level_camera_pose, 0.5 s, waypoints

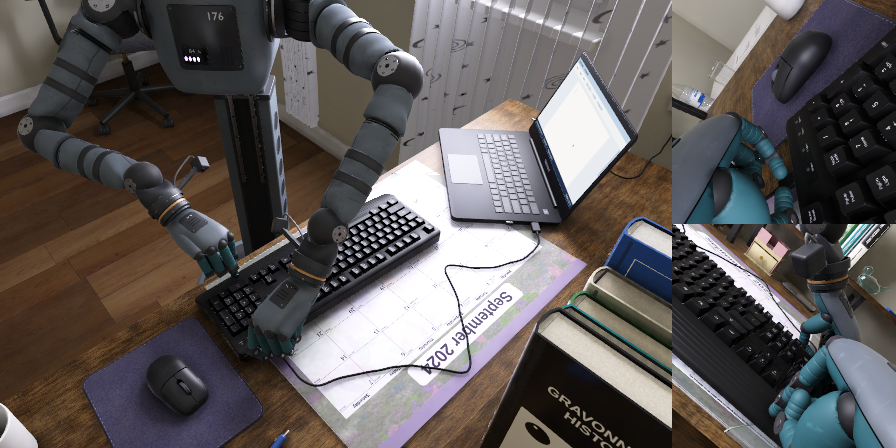R -190 694 588, 30 93 -21, 75 -36 -56, 0, tips 21 44 80, 17 47 124, 6 43 74, -10 40 66, -22 39 60. L -98 713 433, 3 96 -27, 73 17 66, 1, tips 15 -35 107, 19 -57 108, 6 -45 62, -10 -43 56, -22 -41 51. Camera 725, -1 70 72, 100 1 0
R452673397530593479575464444000t500500500i500500500m500500500r500500500l500500500 L476678358503596473573517566001t500500500i500500500m500500500r500500500l500500500

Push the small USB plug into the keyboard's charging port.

R452677397528594480575466443000t501502501i498515503 L476679357500596473580516558000t508482489i503516489m500501501l501501500
